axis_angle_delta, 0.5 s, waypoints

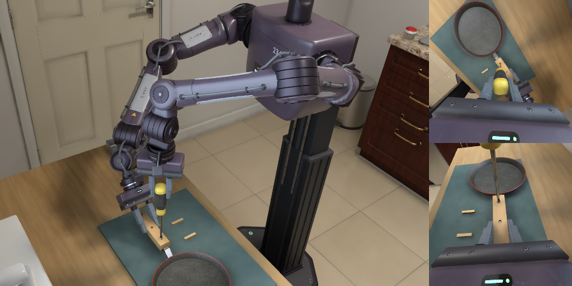R 564 91 55, -8 73 -68, 99 10 0, 30. L 559 153 240, 0 0 -100, 82 -57 0, 29. Base. Camera 925 928 1042, -45 -67 -60, -86 51 7

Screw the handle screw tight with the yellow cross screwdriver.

right position: 0.0 0.0 0.0; rotation: -0.02 -0.91 -0.42 0.1; gripper: 0.0
left position: 0.0 -0.1 -0.2; rotation: 0.00 0.00 -1.00 66.1; gripper: 0.0
base: 0.0 0.0 0.0
